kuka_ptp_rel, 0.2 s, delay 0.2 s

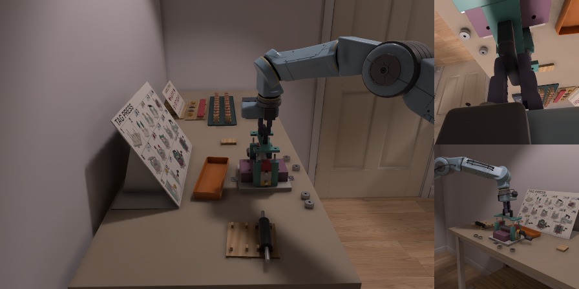R joints 2 61 6 43 -35 78 -162, 790 -22 170, 17 -11 -98, 58 82 1, 12. Torso joints 580. Base. Camera 127 605 529, 76 -51 -41, -57 -82 -3

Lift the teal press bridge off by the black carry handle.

PTP_REL {A1 -4.13, A2 -2.68, A3 -2.24, A4 6.50, A5 2.80, A6 -4.37, A7 5.07}
GRIP(0.2)
